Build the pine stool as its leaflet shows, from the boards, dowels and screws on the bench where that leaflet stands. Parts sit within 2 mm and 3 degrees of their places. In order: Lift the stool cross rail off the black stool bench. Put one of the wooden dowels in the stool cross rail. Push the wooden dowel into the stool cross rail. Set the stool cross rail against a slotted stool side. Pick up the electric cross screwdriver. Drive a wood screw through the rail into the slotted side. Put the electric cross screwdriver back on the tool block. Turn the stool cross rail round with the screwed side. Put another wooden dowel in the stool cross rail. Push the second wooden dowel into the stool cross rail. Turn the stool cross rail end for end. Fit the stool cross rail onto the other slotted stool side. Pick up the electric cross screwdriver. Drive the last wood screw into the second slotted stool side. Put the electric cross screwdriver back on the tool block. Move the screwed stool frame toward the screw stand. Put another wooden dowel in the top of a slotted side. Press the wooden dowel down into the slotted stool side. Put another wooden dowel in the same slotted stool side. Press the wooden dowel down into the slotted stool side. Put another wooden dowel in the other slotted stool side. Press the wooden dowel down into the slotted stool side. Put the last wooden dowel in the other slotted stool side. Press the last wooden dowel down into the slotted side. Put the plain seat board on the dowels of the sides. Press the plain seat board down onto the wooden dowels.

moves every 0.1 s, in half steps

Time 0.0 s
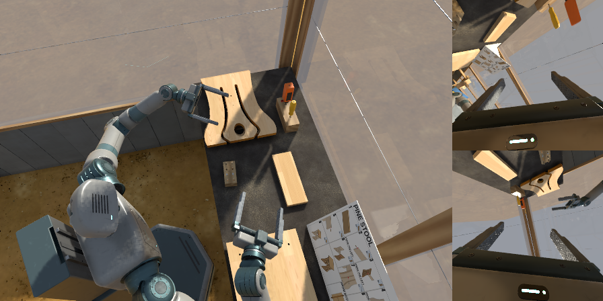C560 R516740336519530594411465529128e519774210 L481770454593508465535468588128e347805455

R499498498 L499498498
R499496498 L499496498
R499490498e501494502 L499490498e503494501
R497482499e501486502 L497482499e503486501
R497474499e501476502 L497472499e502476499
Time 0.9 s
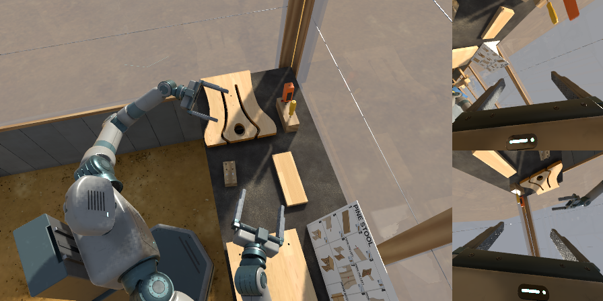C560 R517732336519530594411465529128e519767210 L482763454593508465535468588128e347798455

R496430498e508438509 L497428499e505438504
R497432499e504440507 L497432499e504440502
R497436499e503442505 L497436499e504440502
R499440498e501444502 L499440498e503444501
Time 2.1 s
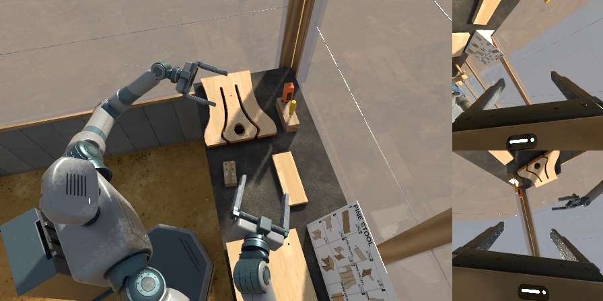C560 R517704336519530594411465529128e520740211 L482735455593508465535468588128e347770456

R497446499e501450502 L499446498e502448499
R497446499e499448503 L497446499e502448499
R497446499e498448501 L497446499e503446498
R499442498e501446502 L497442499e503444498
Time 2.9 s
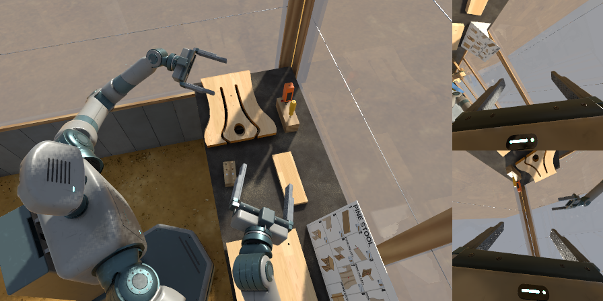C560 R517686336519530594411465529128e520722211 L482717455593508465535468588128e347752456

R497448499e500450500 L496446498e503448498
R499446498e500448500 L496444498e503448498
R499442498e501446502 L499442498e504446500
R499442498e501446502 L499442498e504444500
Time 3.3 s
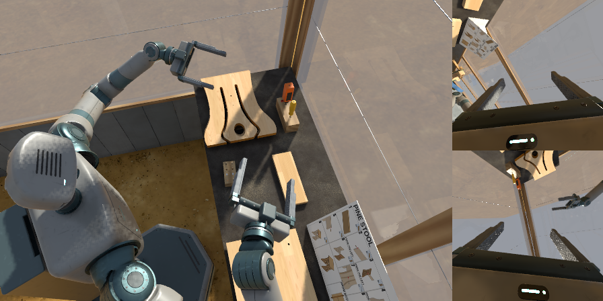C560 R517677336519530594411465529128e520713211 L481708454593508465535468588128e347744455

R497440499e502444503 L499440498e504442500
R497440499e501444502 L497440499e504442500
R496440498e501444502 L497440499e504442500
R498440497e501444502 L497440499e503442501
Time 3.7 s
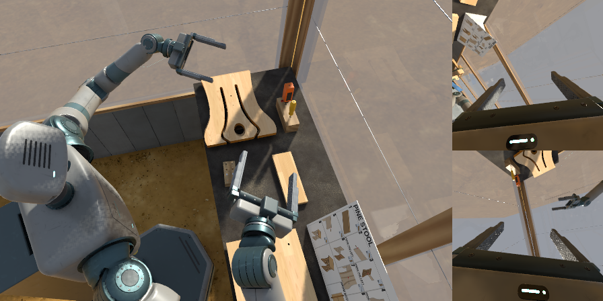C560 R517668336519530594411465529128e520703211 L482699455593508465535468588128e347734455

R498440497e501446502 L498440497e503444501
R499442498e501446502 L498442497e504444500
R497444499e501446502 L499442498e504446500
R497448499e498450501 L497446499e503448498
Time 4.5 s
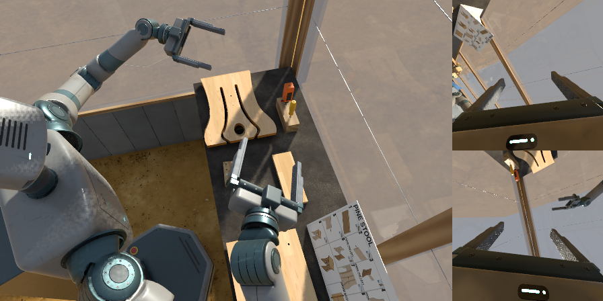C560 R516653336519530594411465529128e519687210 L481684455593508465535468588128e347718455

L499490498
hold
hold
R496496498
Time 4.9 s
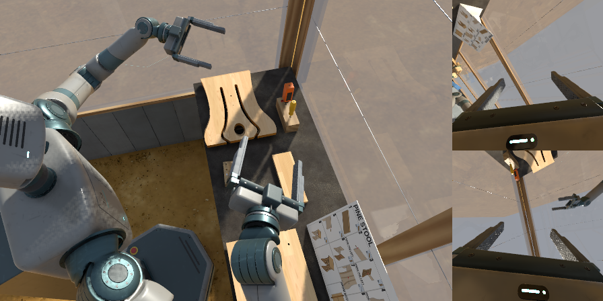C560 R517652336519530594411465529128e519687210 L482682455593508465535468588128e347717455

hold
hold
B501500500
B505499500
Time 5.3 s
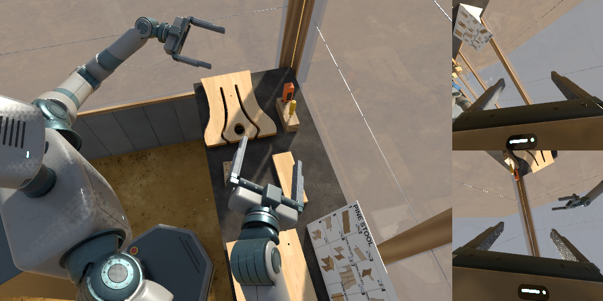C560 R516652336519530594411465529128e519686210 L482682454593508465535468588128e347717455

B514497499
B523495499
B532494498
B539493498
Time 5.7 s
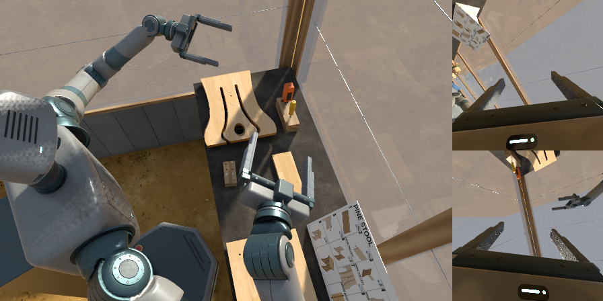C560 R522651338519530594411466529128e528687213 L488682457593508465535468588128e357717459

B546491497
B551490497
B554490497
B555490497
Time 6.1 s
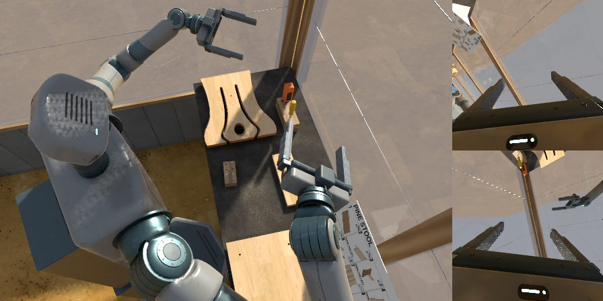C560 R543652345520530593411465530128e547687220 L509682464593508464536468588128e378717467

B555489497
B553489497
B550490497
B545491498
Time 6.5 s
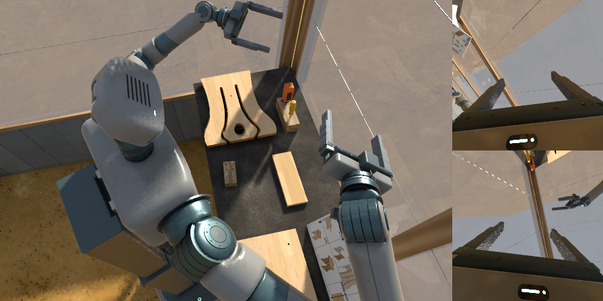C560 R566652352521530593411465531128e568686227 L533682472593508464537468587128e401717476

B539493498
B532494498
B524496498
B515497500
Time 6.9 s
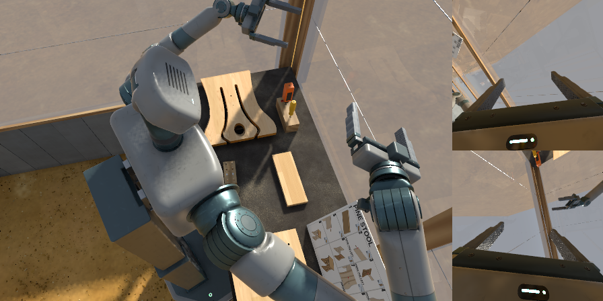C560 R581652357521530593411465531128e581686231 L549682477593508463538468587128e415717481

hold
hold
hold
hold
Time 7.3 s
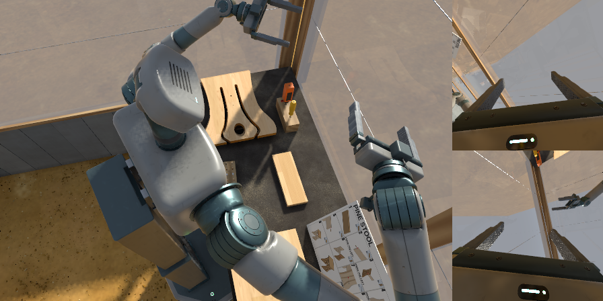C560 R582651358521530593411466531128e582686232 L550682477593508463538468587128e416717482

hold
hold
hold
hold
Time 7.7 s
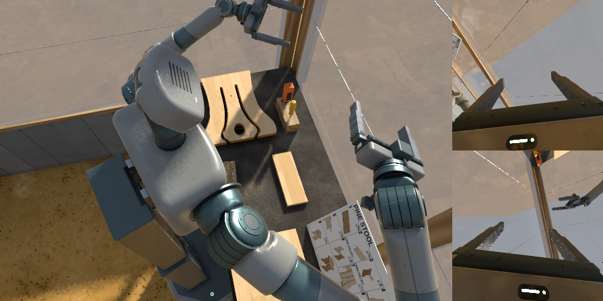C560 R584652358521530593412465531128e582686232 L552682478593508463538468587128e417717482

hold
R505502502505500504500 L498500488502504496500
R520510507509502508500 L502506476508510493500
R545524518517502518500 L507518455515520487500
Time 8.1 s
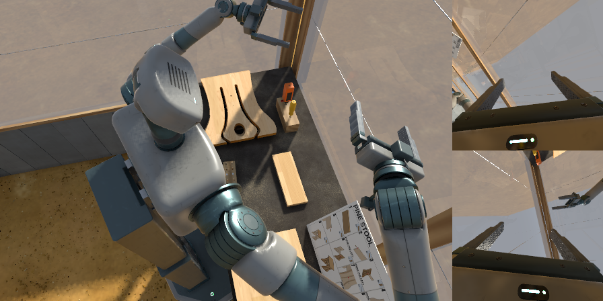C560 R583652358521529593412464531128e582688232 L551682477592507462538467586128e417718481

R562538525526504526500 L510526432521530481500
R572556530534506536500 L512538411529540474500
R570572534541508541500 L510546396534546471500
R553590537545510543500 L509556389537550468500
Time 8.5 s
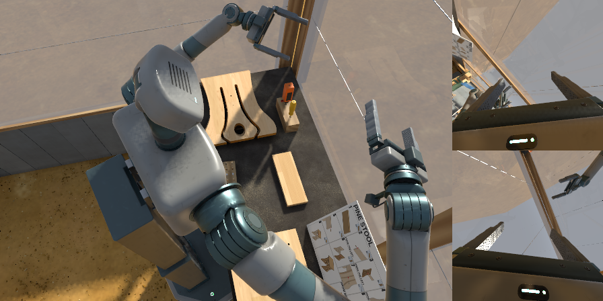C560 R595660364519516597421444524128e576704234 L553688464584503445549450571128e426727476

R532602537546510545500 L507562390539552467500
R505612536546510545500 L505570396539554467500
R483616535546510545500 L505574399539554467500
R461616533547510547500e339674565 L503580404539554467500
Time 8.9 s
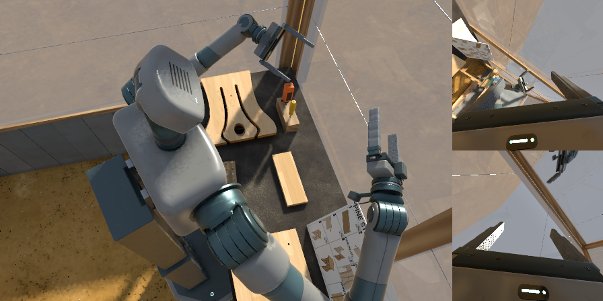C560 R598677370522496598439421510128e560732241 L555699447565503424554428543128e440734470

R449612531548510549500 L502584407539554467500
R435604527548510549500 L501588412540552466500
R428594522549510550500 L501594417540552466500
R422580516549510550500 L499598420540552466500
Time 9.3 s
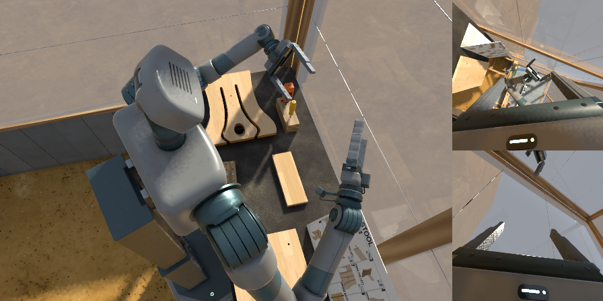C560 R589695375530477592463408489128e530756252 L555714433542511410546412510128e453736466

R420568513550510552500e305564557 L499600425540554468500
R423558507550510552500e321540546 L499604429540554468500
R427552505552508551500e348522531 L500606436540552468500
R437552503552508551500e387508516 L501610440541552467500e567476492
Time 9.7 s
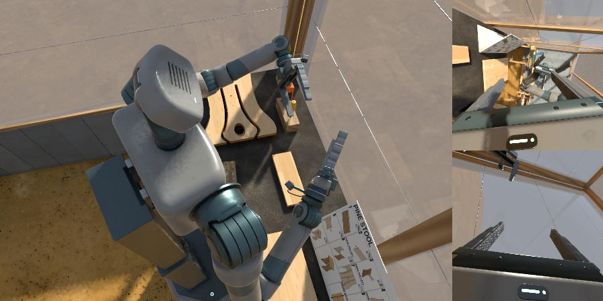C560 R578704377542464583485407467128e499765260 L556728423520524405530406483128e465735462

R450556505552510551500e428500502 L500612443541552467500e561470498
R464564505550510552500e462498501 L499614450540552466500e557462507
R476570507550510552500e476502511 L499616454540552466500e556468498
R492570498549510550500e469506527 L500618459540552466500
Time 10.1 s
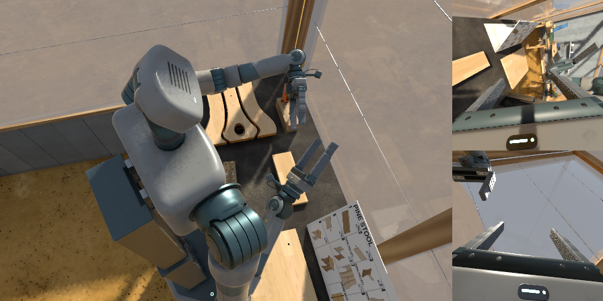C560 R570715378560456567511422439128e490765261 L556749413497545411500411455128e475731461

R506562490547512551500e454508544 L499618462540552466500
R518552479547514551500e436508557 L500618468540552466500
R527542471547516554500e423504567 L499614470542550465500
R532536463547516554500e413500574 L502612476541548463500
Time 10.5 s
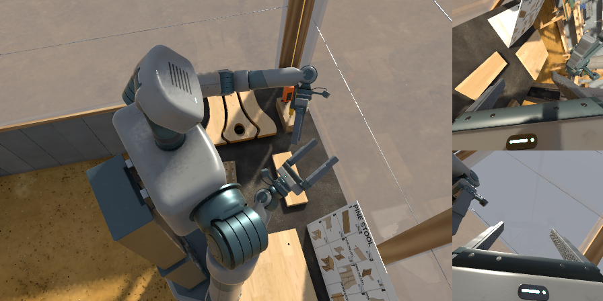C560 R572724376576460550525447419128e481766268 L556768407483565426469425442128e482730457

R536534461545518555500e408496582 L503610477540546461500
R535534460545518555500e408490589 L506608483539544460500
R535536460545518555500e411486594 L507606484539544460500
R533536461547518554500e428486589 L507604487539542460500
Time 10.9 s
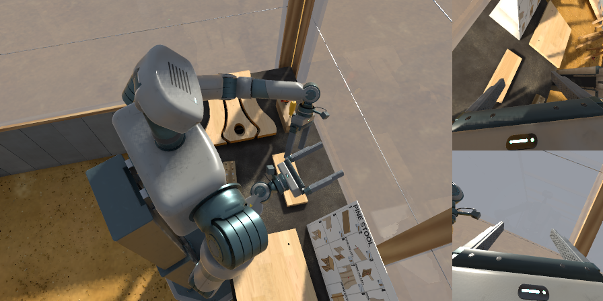C560 R578730370591475534528478407128e467765281 L557786404483583446439448440128e485731453

R533536461547518554500e465492568 L507604489539542460500
R534538462547518554500e505502545 L508606491540544461500
R532538463545516555460e525508536 L509608492539546464500
R531542466545516555460e542512529 L509614492541548470500
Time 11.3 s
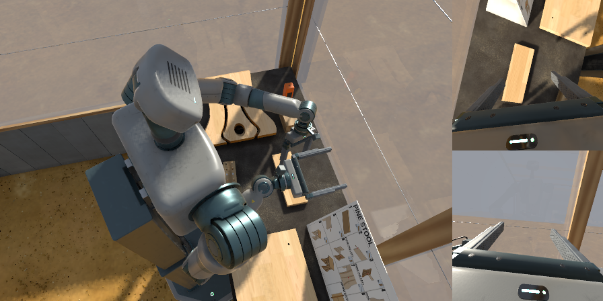C560 R583735364597493522522507403128e464764289 L558802403491594466419473447128e484735450

R531544469545516555460e546512533 L508616493541548475500
R529546474545516555460e561514530 L506610494539546480500
R530548476545516555460e559512540 L503600498535542485500
R532548480545516555467e563510542 L503576498527534491500
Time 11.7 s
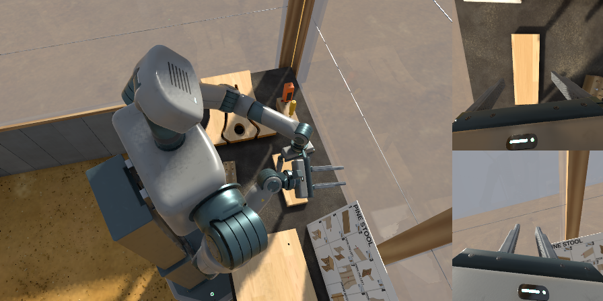C560 R589742360597518514507536407042e472766294 L560821402498599489406494467128e486738444

R533550481545516555500e573510539 L500554500520524495500
R534550483545516555500e573506544 L500528500
R534548483545518555500e568504551
R530544481545518555500e568502551 L499504498502502499500
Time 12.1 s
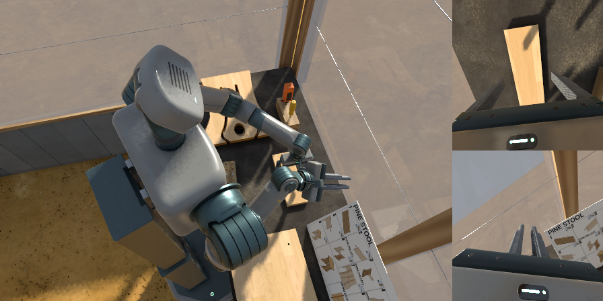C560 R595751356589543514485557419020e482767300 L560829402500600500402500480128e487739440

R525538479547516554500e580502533
R518532471547516554500e581500525
R513522465544516553500e574498529
R504514463542516550500e562494536
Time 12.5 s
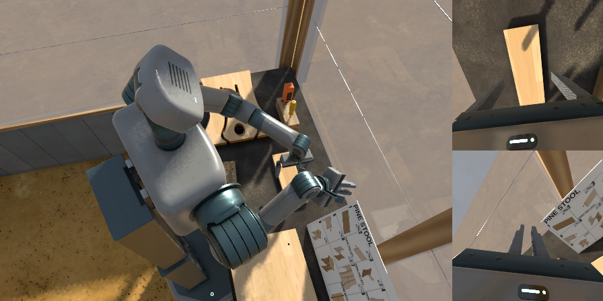C560 R599757353575564520459567438020e494768305 L560830402500600500402500480128e487740440

R497508467537514546500
R494504473530510536500
R495500480521506525500
R498500488511504515500
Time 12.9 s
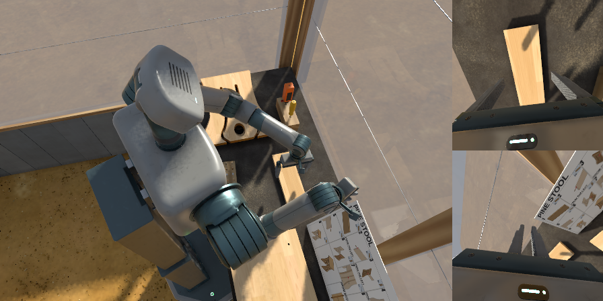C560 R599759348559575529439566456020e501767310 L560830402500600500402500480128e487740440

hold
hold
hold
hold
hold
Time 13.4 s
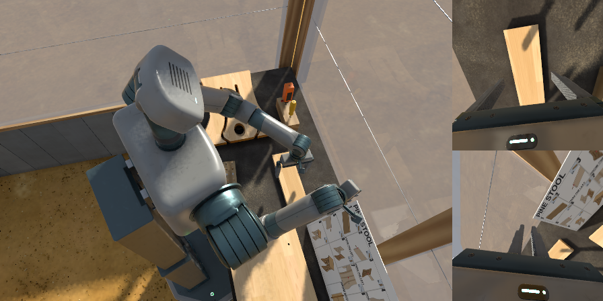C560 R599759347556577531435564459020e502766311 L560830402500600500402500480128e487740440

hold
R496496498 L497496499
hold
hold
L497498499
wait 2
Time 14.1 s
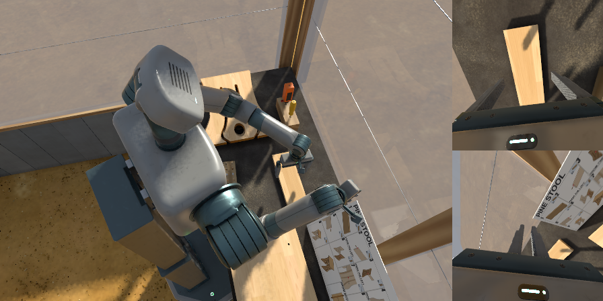C560 R599759347556577531435564459020e502766311 L560830402500600500402500480128e487740440

L497506499
L497516499
L499534498
L499548498
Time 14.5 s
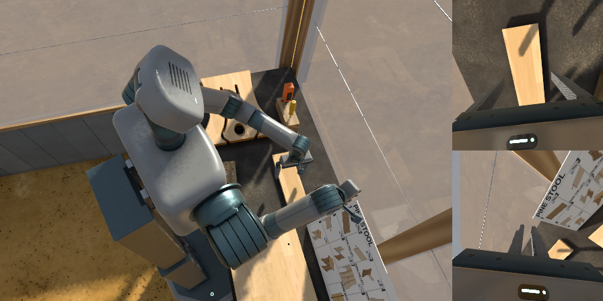C560 R599759347556577531435564459020e502766311 L560833402500600500402500480128e487740439

L500560500
L498564501
L498562501
L499554498
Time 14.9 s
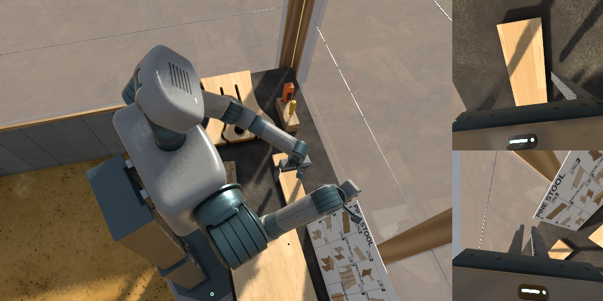C560 R599759347556577531435564459020e502766311 L560842402499600500402499480128e488743434

L497540499
L499524498501500497500
hold
L498504501
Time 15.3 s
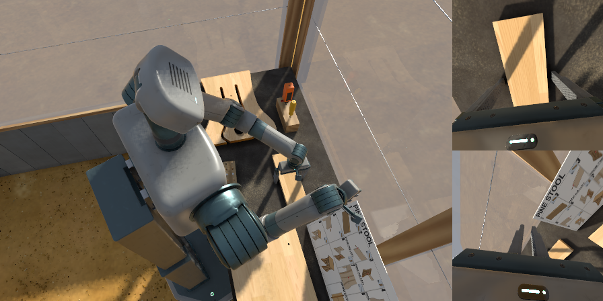C560 R599759347556577531435564459020e502766311 L560848402500600500402500480128e488744431

hold
hold
hold
L498498501500500500460
L498498501500500500460
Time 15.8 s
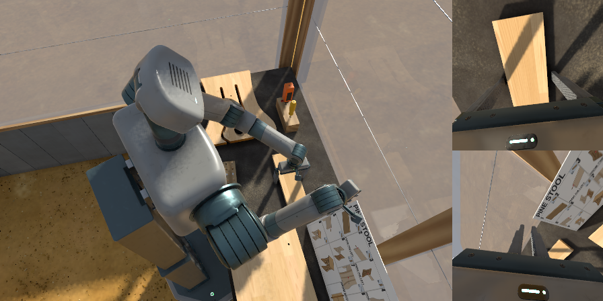C560 R599759347556577531435564459020e502766311 L560848402501600500402501480128e488744431

L498498501500500500460
L499498498500500500490
L499496498500500500490
L499490498500500500490
L499482498
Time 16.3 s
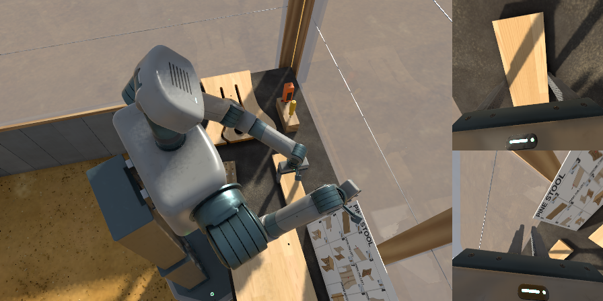C560 R599759347556577531435564459020e502766311 L560848402500600500402500480100e488744431

L497466499498498497500
L493452499496494493500
L487436498491488484500
R497498499 L480426497488480475500
